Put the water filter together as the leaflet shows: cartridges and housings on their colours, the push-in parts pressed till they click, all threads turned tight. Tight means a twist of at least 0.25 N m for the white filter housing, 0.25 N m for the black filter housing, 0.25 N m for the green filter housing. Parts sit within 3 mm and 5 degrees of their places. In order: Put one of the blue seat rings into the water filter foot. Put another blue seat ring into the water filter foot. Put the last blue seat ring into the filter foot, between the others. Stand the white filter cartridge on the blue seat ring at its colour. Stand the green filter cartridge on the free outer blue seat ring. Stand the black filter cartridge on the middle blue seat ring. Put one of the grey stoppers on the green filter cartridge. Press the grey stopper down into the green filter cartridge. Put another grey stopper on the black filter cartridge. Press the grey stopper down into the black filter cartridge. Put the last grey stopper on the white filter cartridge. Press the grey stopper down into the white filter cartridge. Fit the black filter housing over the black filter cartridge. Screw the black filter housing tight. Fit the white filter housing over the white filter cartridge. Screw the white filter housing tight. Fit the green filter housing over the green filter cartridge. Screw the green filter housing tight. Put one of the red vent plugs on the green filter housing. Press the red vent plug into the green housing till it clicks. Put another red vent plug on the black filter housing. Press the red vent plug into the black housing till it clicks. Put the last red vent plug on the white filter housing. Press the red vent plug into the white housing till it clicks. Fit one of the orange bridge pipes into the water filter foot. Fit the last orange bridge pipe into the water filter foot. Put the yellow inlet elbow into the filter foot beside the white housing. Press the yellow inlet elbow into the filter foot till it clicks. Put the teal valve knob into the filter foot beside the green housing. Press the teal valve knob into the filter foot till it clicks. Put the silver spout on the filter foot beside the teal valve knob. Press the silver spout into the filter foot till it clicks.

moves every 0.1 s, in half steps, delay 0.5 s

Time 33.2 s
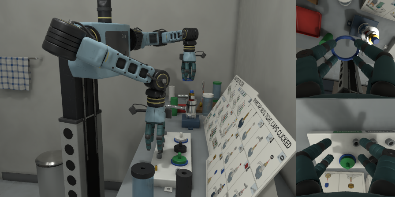C514 R508593455500600500514500599050t518467631i519533631m481533631r481467631e446506422 L554557584499600501512501401031t520523631i519476631m481476631r481523631e524511650

L518566387
L517578395
L516588408
L514590419
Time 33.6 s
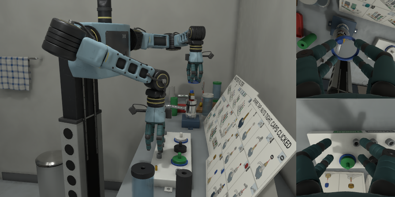C514 R508593454500600500514500599050t518467631i519533631m481533631r481467631e446506422 L558557560499600501512501401031t520523631i519476631m481476631r481523631e540515630

L511578439
L507560458
L505536479
hold
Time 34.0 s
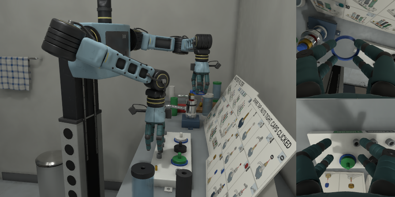C514 R508593454500600500514500599050t518467631i519533631m481533631r481467631e446506422 L561569540499600501512501401031t520523631i519476631m481476631r481523631e546521612

Lt499490498i500515496m500515496r500486496
Lt499492498i500512497m500512496r500488497
hold
hold
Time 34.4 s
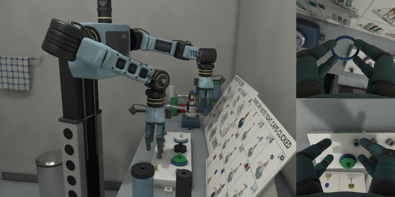C514 R508593454500600500514500599050t518467631i519533631m481533631r481467631e446506422 L563582528499600501512501401031t520523631i519476631m481476631r481523631e546526602

hold
hold
L501500504
hold
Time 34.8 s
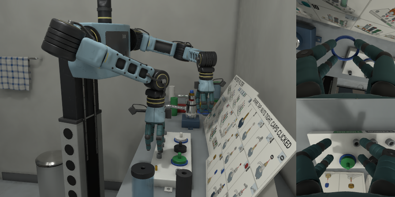C514 R508593454500600500514500599050t518467631i519533631m481533631r481467631e446506422 L563583528500600500512501401031t519523631i519476631m481476631r481523631e546526603

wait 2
L497498502 B500500499
B496498490
B489495473
B481492456
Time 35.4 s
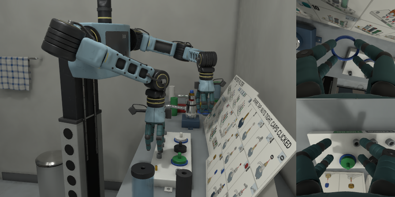C514 R508593454500600500514500599050t518467631i519533631m481533631r481467631e446506422 L564584528500600500512500401031t519523631i519476631m481476631r481523631e546526603

B476490445
B475489440
B476490443
B480492453
B487494468
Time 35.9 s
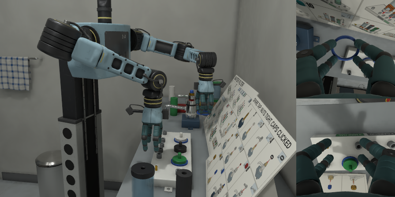C514 R503593452499600500518500598050t518467631i519533631m481533631r481467631e439506422 L561584524499600500509500400031t519523631i519476631m481476631r481523631e546526599

B495498486
hold
hold
hold
